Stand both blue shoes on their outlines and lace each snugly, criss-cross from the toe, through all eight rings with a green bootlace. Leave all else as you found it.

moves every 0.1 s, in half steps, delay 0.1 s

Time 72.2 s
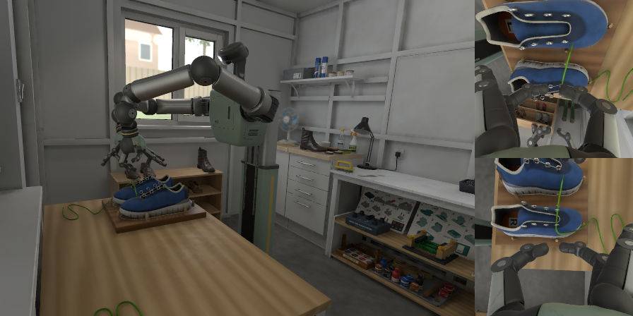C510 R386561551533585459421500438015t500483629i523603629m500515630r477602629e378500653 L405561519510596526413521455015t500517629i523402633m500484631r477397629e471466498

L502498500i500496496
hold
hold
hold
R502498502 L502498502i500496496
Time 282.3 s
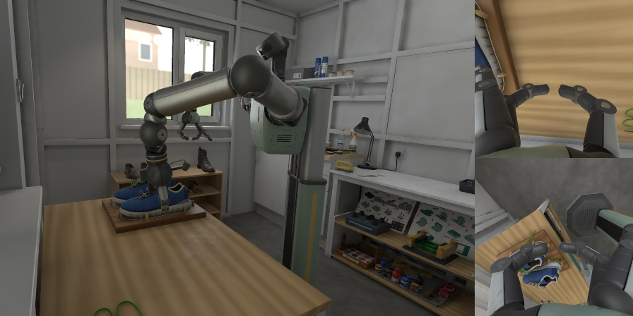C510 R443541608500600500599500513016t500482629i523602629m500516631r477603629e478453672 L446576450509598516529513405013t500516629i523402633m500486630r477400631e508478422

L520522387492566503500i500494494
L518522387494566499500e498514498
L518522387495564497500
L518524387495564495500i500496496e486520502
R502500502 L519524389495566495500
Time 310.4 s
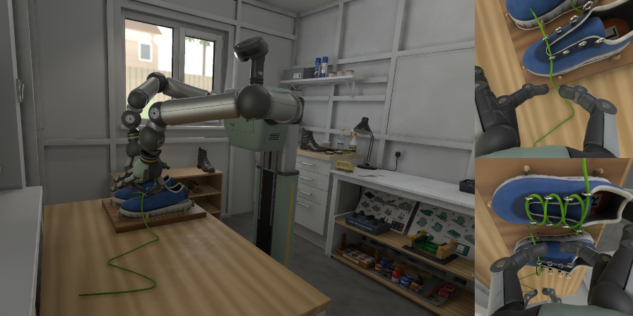C510 R407567539517598499580486559016t500482629i523602629m500516630r477603629e402465612 L421574485478589541597523503014t500516628i523397629m500485630r477398630e511489447

R501434609502502512500 L505512440465582533500
R500432610500502512500 L505510440465584533500
R501434608500502512500e527472607 L506510442467584530500
R500438604502502512500 L504510442468584528500e493472507
R501440595502502512500e536478589 L505510440466588526500e490472510
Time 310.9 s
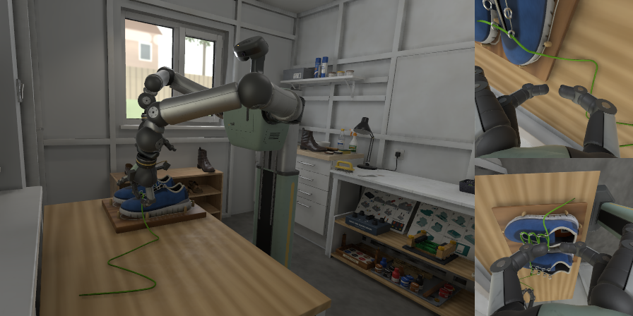C510 R406547571504600499582497557016t500482629i523602629m500516630r477603629e408457644 L422577466477593528551536422014t500516628i523397629m500485630r477398630e511482448

R502456569e533478561 L506512442466586524500
R502472542503500504500e522484533 L503512440467586522500e491498506
R499486518 L503510440467586518500e491508504
L505514440466588516500e489512504
R502498500 L505512440464590515500e494514501
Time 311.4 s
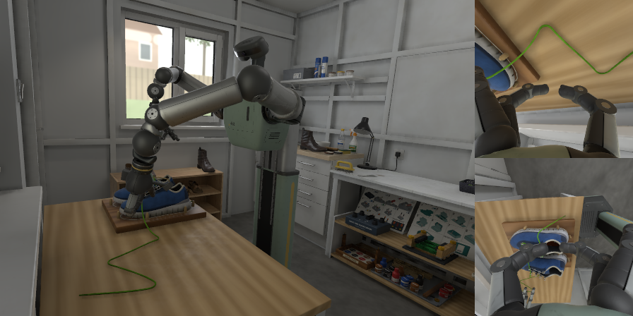C510 R406541581501600499582500557016t500482629i523602629m500516630r477603629e414455654 L423580452477596518479513403014t500516628i523397629m500485630r477398630e510480449

L506510442464588515500e498516498
L506508442466590512500e498518498
L505510440465590510500e492516501
L506512442467588508500e492518501
L503510440467588506500e492520501
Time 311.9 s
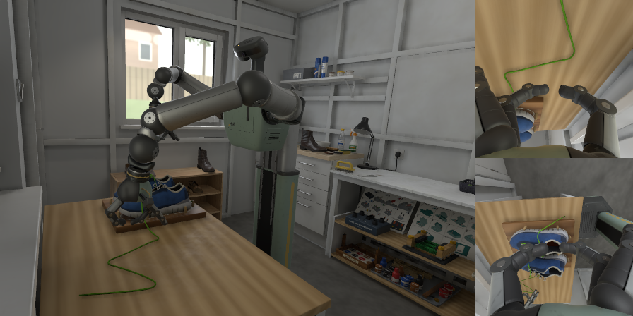C510 R406541582501600500582500557016t500482629i523602629m500516630r477603629e414454654 L424584435476597506414482452014t500516628i523397629m500485630r477398630e510484448

L506512442466590502500e489518504
L504510442464590500500e485516507
L504510442465588496500e485520505
L506510444464588494500e487524504
L506512442464590494500e489526504
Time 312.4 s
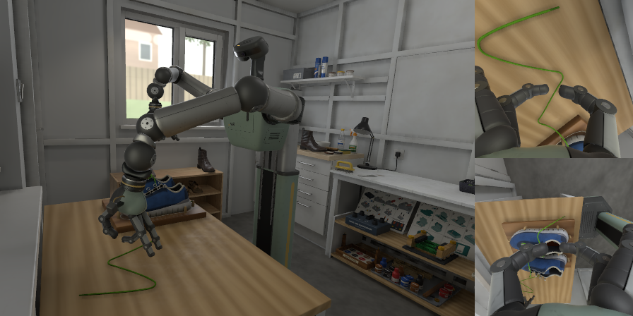C510 R406541581501600500582500557016t500482629i523602629m500516630r477603629e414454654 L425587419476597495409480537014t500516628i523397629m500485630r477398630e507489449

L505512440464588494500e489518506
L505512438467582496500e487508508
L505510438471572497500e489508506
R502500502 L505510440477554498500
L507510446486532499500
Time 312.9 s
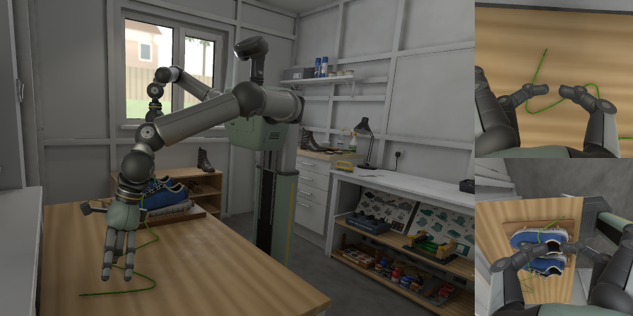C510 R406541581501600500582500557016t500482629i523602629m500516630r477603629e414455654 L426591401473595484459503591014t500516628i523397629m500485630r477398630e505492450

L504506453492516499500
L503508463
L503502481
L503498495
hold
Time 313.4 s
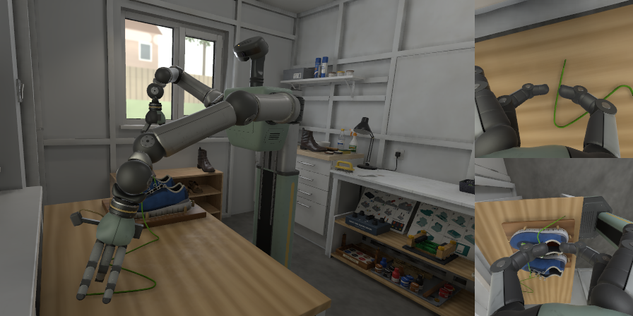C510 R406541581501600500582500557016t500482629i523602629m500516630r477603629e414455654 L426593391472594483470508595014t500516628i523397629m500485630r477398630e502497452

hold
hold
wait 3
L505498503
hold
hold
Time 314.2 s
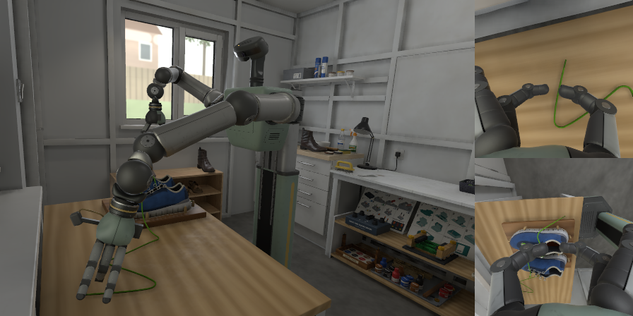C510 R406541581501600500582500557016t500482629i523602629m500516630r477603629e414455654 L426593391471594482469508595014t500516628i523397629m500485630r477398630e503496452

hold
L513506506502496498500
L524514512503492493500
L538526518504488487500
L545534522505484485500
L540538521506486487500
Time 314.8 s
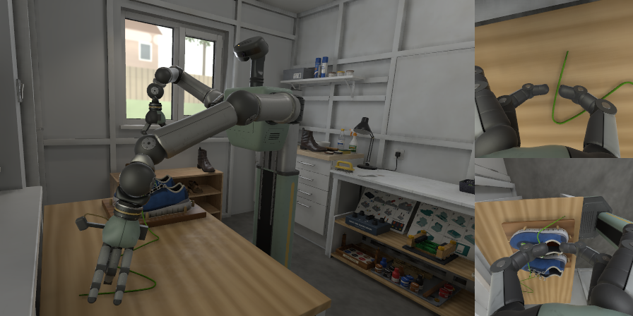C510 R406541581501600500582500557016t500482629i523602629m500516630r477603629e414455654 L432597394479596483463508593014t500516628i523397629m500485630r477398630e503497452

L531536517504490489500
L518532509503494493500
L507524505
L504512501
hold
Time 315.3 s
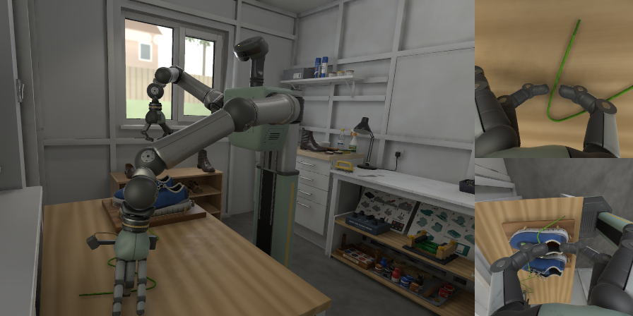C510 R406541581501600500582500557016t500482629i523602629m500516630r477603629e414455654 L437606397486598485457508590014t500516628i523397629m500485630r477398630e501502453

L502498502
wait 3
L502500502
hold
L505502503
Lt500501501
hold
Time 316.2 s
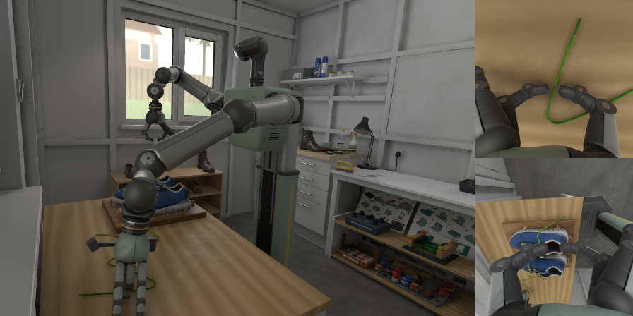C510 R406541581501600500582500557016t500482629i523602629m500516630r477603629e414455654 L437607397486598485458508590013t500516628i523397629m500485630r477398630e501503453

hold
Lt500500501m500501500
Lt500496501m500505500
hold
Lm500505500
L504500499t500497501m500505500
Lt500497500m500505500
Lt500497500m500505500
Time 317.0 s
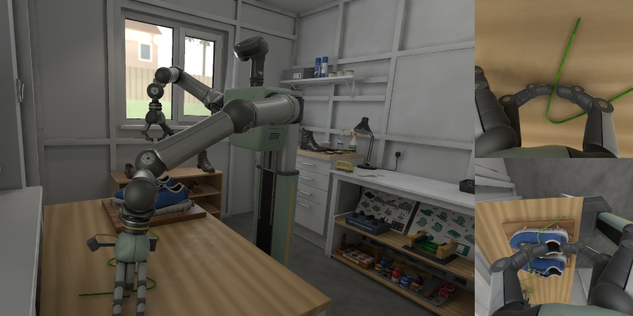C510 R406541582501600500582500557016t500482629i523602629m500516630r477603629e414455654 L437607397486598485458508590003t500512629i523397629m500491631r477398630e501503454

Lt500496500m500504500
Lm500504500
Lt500496501m500505500
Lt500496500
Lt500500499m500502498
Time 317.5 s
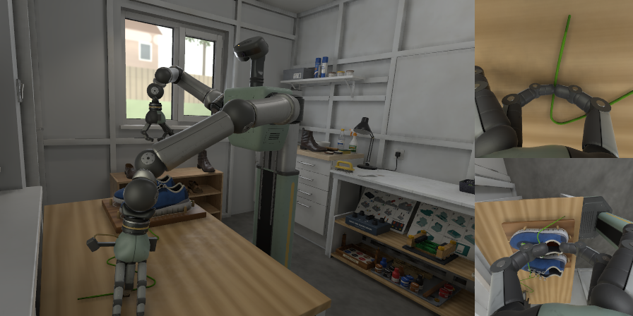C510 R406541582501600500582500557016t500482629i523602629m500516630r477603629e414455654 L437606397486598485458508590000t500509630i523397629m500495632r477398630e501503454

Lt500496497i500503503m500508495r500502502
Lt500492495i500506505m500513491r500506505
Lt500490494i500506505m500516489
Li500506505r500506505
Li500506505r500506505
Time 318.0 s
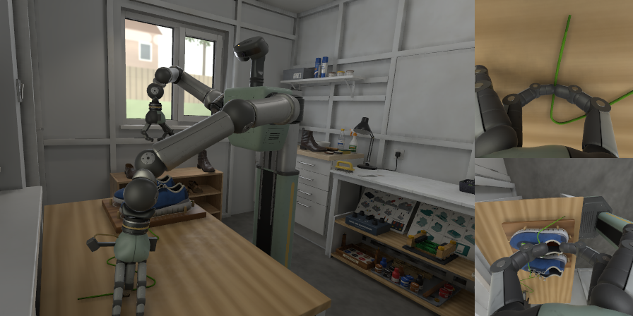C510 R406541582501600500582500557016t500482629i523602629m500516630r477603629e414455654 L437606397486598485458508590000t500509629i523402633m500495632r477403634e501503454

Li500506505r500507505
Li500507505r500507505
R504504489500502498500 L502490502500494502500
R506510475499502494500 L503476504502486502500r500507504
R508520452496504491500 L503456504505474503500i500503502
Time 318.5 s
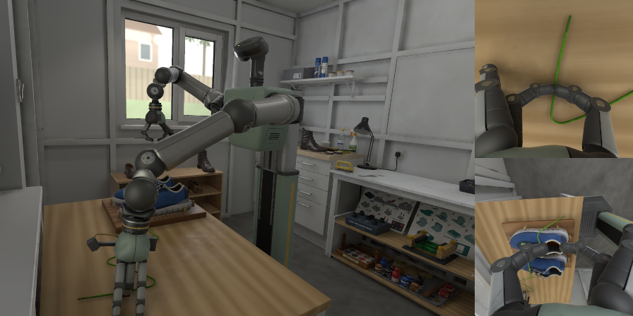C510 R406542579503600500583498556016t500482629i523602629m500516630r477603629e413455652 L437605397487598485453507588000t500509629i523411640m500495632r477411640e501501453

R512532431496506487500 L501440508507460505500t500493496i500504502m500513492r500505503
R514538418497506482500e469508418 L500442522511442506500t500495497m500509495r500506503e508480497
R515540412494508481500e471514416 L499452537514426508500m500510494e509490494
R513540412494508481500e474524421 L500466547516416509500t500494496i500504502m500511493
R515540412494508479500e476532421 L498472555516410509500t500493495i500504502m500512492r500503501
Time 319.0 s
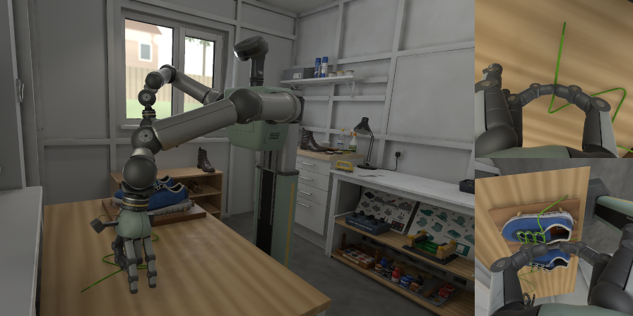C510 R409551559517599496585487551016t500482629i523602629m500516630r477603629e406458632 L437592402488598487417497555000t500509630i523415642m500495632r477418644e506495450

R515540412494508481500e480534420 L496476558516408507500t500492495i500504502m500514491r500503501
R515542412493508481500 L496480558516408507500t500491494i500503502m500515490r500503501
R513542412493508481500 L496482558516408507500t500490494i500503501m500516489
R513542412494508481500 L496482558515408505500e498504500
R512542421495504483500 L494482558515410503500i500501500e491498506
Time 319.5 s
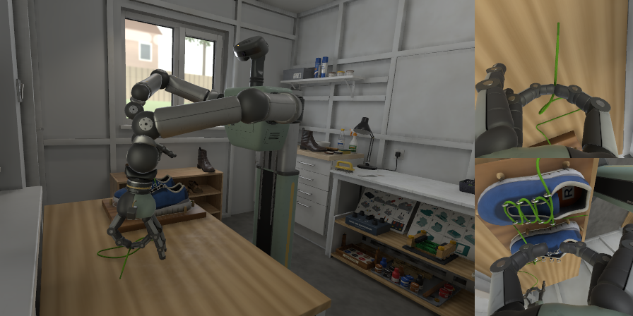C510 R413563535535593490585473546016t500482629i523602629m500516630r477603629e401469611 L435587417489599492405487472000t500509630i523420645m500495632r477422645e510495447

R512546431495500485500 L495482560515406503500i500502500e491488504
R507546458496494491500 L496482558515408503500e493480505
R505550481497486496500 L497482560514406501500e489480506
R501540496498484498500 L496480558514406501500e489478508
R500532502500488500500 L494482558514406501500e487478508
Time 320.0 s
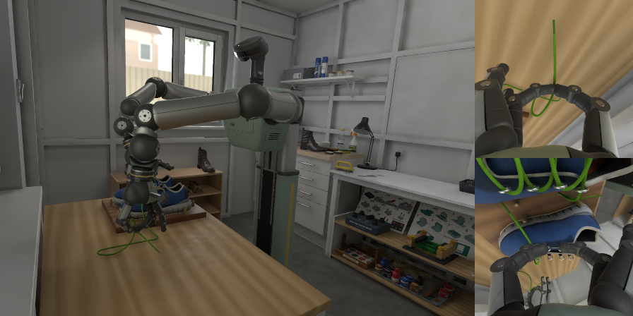C510 R415576521545589491579466551016t500482629i523602629m500516630r477603629e402478597 L433583432491600498460494408000t500509630i523423645m500495632r477422645e510490448

R501518504500494500500 L496482558514406499500e491484506
L496482558514406499500e485486509
L498486557514408498500e485494509
L494482558513406496500e485494509
L496482556511408496500e484486511
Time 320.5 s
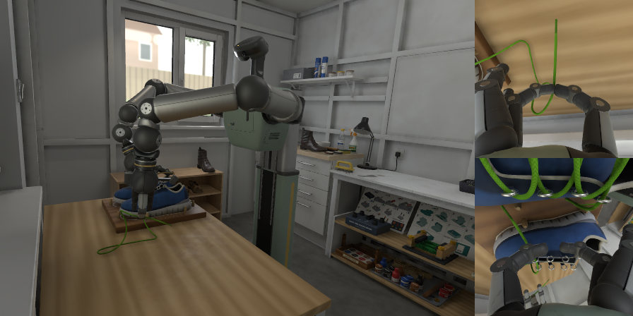C510 R415579521545589493576465554016t500482629i523602629m500516630r477603629e402479595 L432578448492600503545507411000t500509630i523423645m500495632r477422645e509486449

L494482556511408494500e486484511
L496482558513408494500e484490511
L495482560513406494500e486486511
L494480558513406492500e484492511
L496482558513410492500e486490511
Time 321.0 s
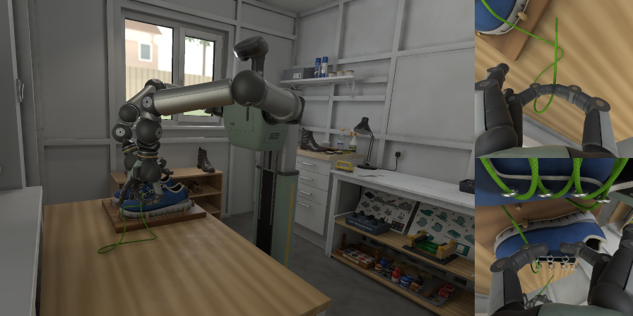C510 R415579521545589493577466554016t500482629i523602629m500516630r477603629e402479595 L430574463493599508597509478000t500509630i523423645m500495632r477422645e506482451

L497482562513414492500e487498508
L497482560511422494500e489506506
L497482560507442495500e487510506
L496484556506464497500e485504509
L496486547504482499500
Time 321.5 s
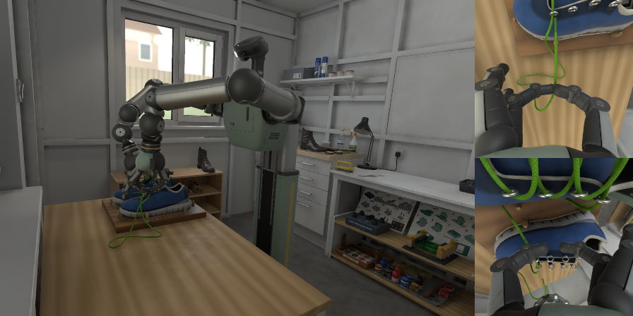C510 R415579522545589493577466554016t500482629i523602629m500516630r477603629e402479595 L428569480492599513589501546000t500509630i523423645m500495632r477422645e504482452

L497488539t500493495i500500501m500513491
L500492524t500495496m500509494r500501501e484490513
hold
L502498502500500500500
Lt500495497
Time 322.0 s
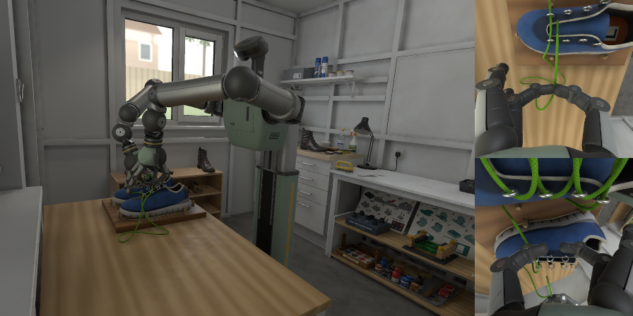C510 R415579522545589493577466554016t500482629i523602629m500516630r477603629e402479595 L427568486492599514588501548000t500509630i523423646m500495632r477423645e502480454

hold
Lr500500499
hold
L501500506496508499500
L502504512493514497500r500499500
L501508516493514495500
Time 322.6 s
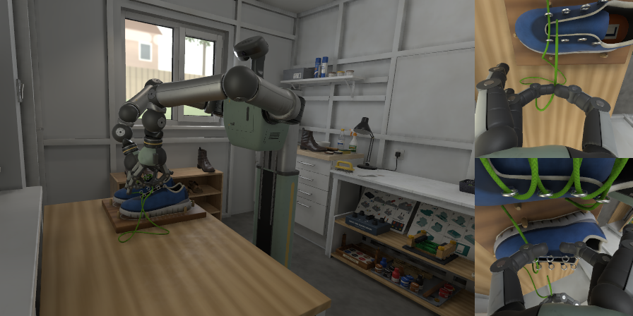C510 R415579521545589493577466554016t500482629i523602629m500516630r477603629e402479595 L427568487493599512590501543000t500509630i523423646m500495632r477423645e500479455

L501512514493510497500
L500510510496506499500
hold
hold
hold
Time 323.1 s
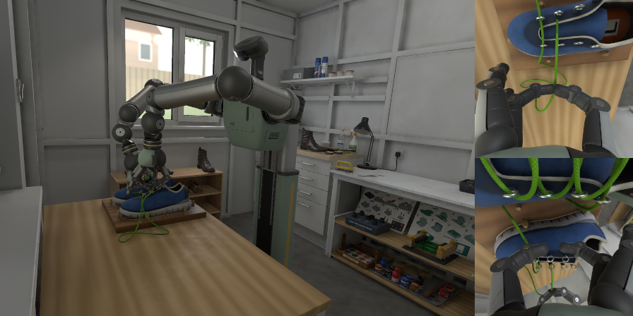C510 R415579522545589493577466554016t500482629i523602629m500516630r477603629e402479595 L427570489496600509592500539000t500509630i523423646m500495632r477422645e497480457

hold
L501502504
L499506508
L498508513
L497504515
L495504517
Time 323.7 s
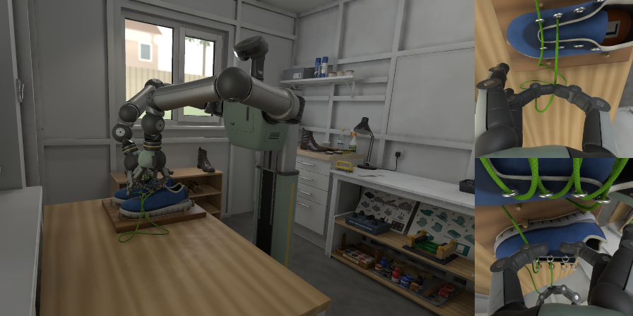C510 R415579522545589493577466554016t500482629i523602629m500516630r477603629e402479595 L426572491496599509592501539000t500509630i523423646m500495632r477422645e496481458

L493504519502502502500
L491508520507502503500
L489512520511504504500
L489516520516506507500
L489516518518506507500
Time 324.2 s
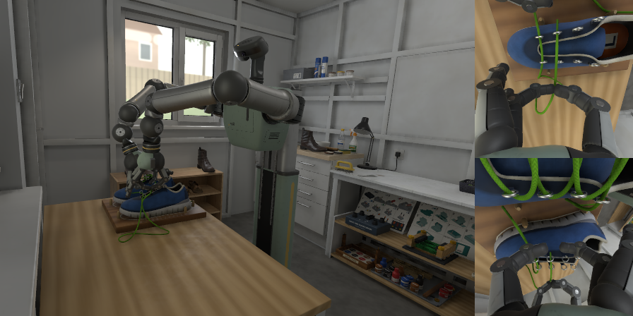C510 R415579522545589493577466554016t500482629i523602629m500516630r477603629e402479595 L423574496494599515593500537000t500509630i523423646m500495632r477422645e495485458

L491514516516506507500
L494512513513504506500
hold
L501500504502502502500
hold
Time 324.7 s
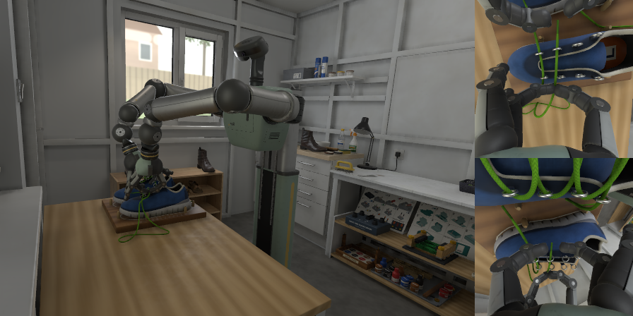C510 R415579522545589493577466554016t500482629i523602629m500516630r477603629e402479595 L421578499490596526594501533000t500509630i523423646m500495632r477422645e497489456

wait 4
L502500500
hold
hold
hold
R502500500501504504500
R503500495501510508500
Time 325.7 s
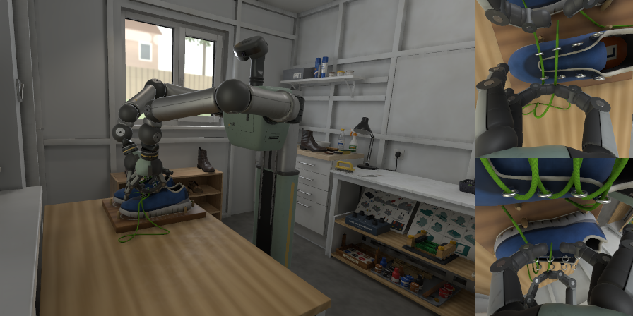C510 R415579521544589492577466554016t500482629i523602629m500516630r477603629e402479595 L421578499490596526595501533000t500509630i523423646m500495632r477422645e497489456

R506500491504516511500
R506504491504520513500t500502500m500499500
R507508493502516512500t500502499m500498499r500499501
R508508497501508506500t500504498i500497503m500494497r500496504
R506504499500502502500t500500499i500501500m500499500r500500501
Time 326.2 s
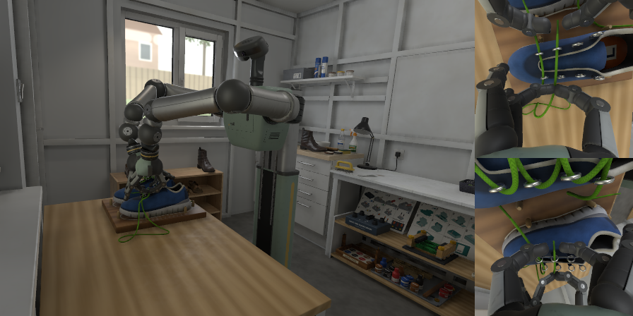C510 R416581519535593489587473542012t500484628i523602630m500514629r477602630e402480596 L421578499490596526595501533000t500509630i523423646m500495632r477422645e497489456

Rt500502499i500499501m500497499r500499501
R502500502t500500501i500501499m500502502r500502498
Rm500500501
Rt500503501m500497501r500502498
Rt500505501m500496501
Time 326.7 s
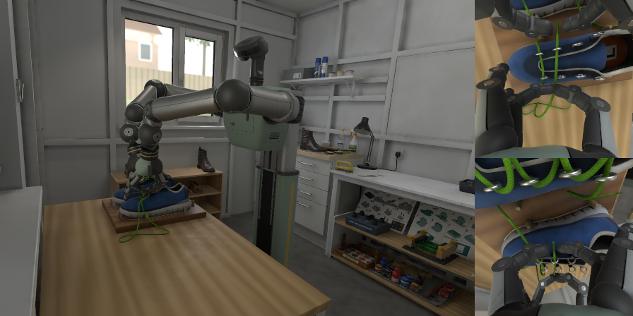C510 R416581519534593489587473542010t500485629i523600632m500513630r477601631e402480596 L421578499490596526595501533000t500509630i523423646m500495632r477422645e497489456

Rt500505500m500496500
Rt500505500m500495500
Rt500504500m500495500
Rt500504500m500495500
Rt500504500m500495500
Rt500505499m500494499
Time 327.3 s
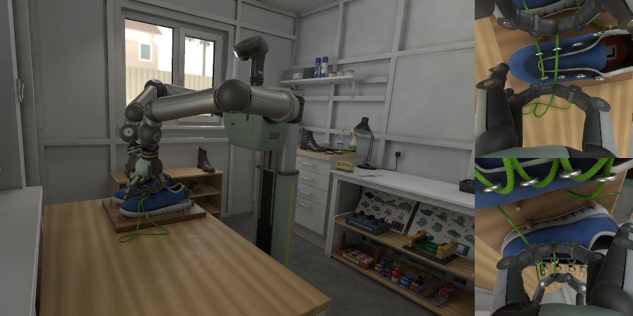C510 R416581519534593489587473542000t500491631i523600632m500506632r477600631e402480596 L421578499490596526595501533000t500509630i523423646m500495632r477422645e497489456

Rt500501499m500498499
Rt500505496i500502499m500492495r500501499
Rt500508494i500498501m500487491r500498502
Rt500511493i500495504m500484489r500495504
Ri500494505r500493506
Ri500494505r500493506
Ri500493505r500493505
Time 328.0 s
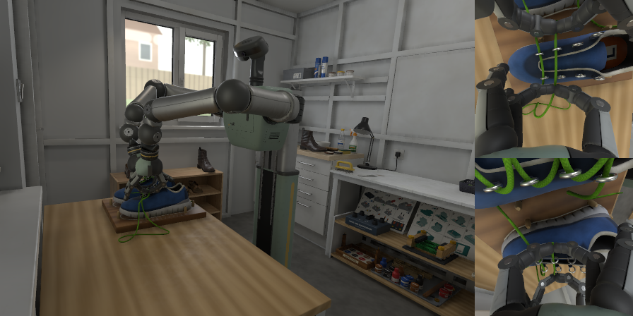C510 R416581519534593489587473542000t500492629i523596635m500505631r477595636e402480596 L421578499490596526595501533000t500509630i523423646m500495632r477422645e497489456

Ri500493505
Ri500494504 Li500499499m500508495
Ri500494503 L502500502506500501500t500496498i500497498m500507496r500497499
Ri500497502 L502502500513498504500t500497498i500493497m500506496r500494497
Ri500497502 L502506500520498509500i500491496r500491495
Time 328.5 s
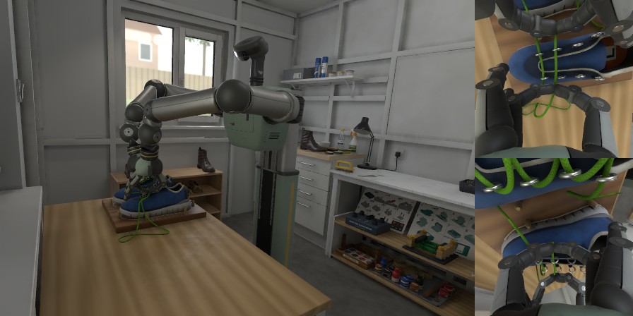C510 R416581519534593489587473542000t500492629i523586641m500505631r477586642e402480596 L421578499490595529594500533000t500509630i523422645m500495632r477421645e498490455

Ri500496502 L502508502526498510500i500491495r500492495
Ri500498501 L504510499528498509500i500494496r500493496
L502508500526500511500e533532480
Ri500498501 L502506502522500510500i500496498m500505497r500496498e523524484
Ri500498501 L504504501516498507500i500497498r500497498
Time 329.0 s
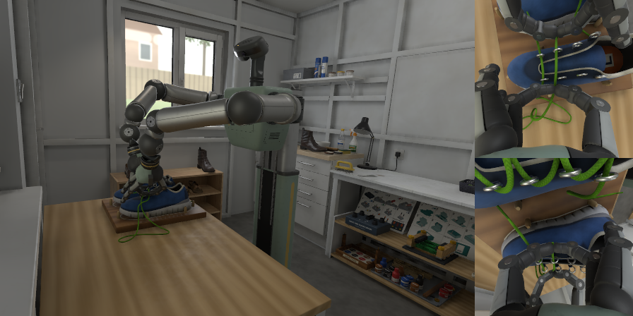C510 R416581519534593489587473542000t500492629i523584643m500505631r477586642e402480596 L421580499481585549594501534000t500509630i523411639m500495632r477411639e507498449

L502502500509498503500i500497498r500497498
Lt500498498i500497498r500497498
Ri500499500 L500498502i500497498m500504497r500497498
Li500497498r500497498
Ri500499500 Li500498498r500497498
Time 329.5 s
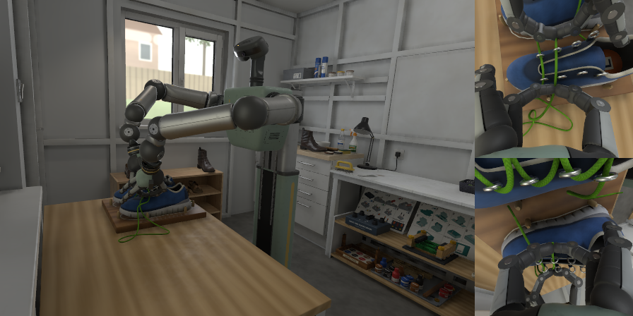C510 R416581519534593489587473542000t500492629i523581644m500505631r477586642e402480596 L421581499479582554594501535000t500509630i523406636m500495632r477407637e509500448

Ri500497501
R501496506502500502500 Li500498499m500504498
R496490513504496501500 Lr500499499
R492480526509490503500
R485470543516486507500 Li500499499
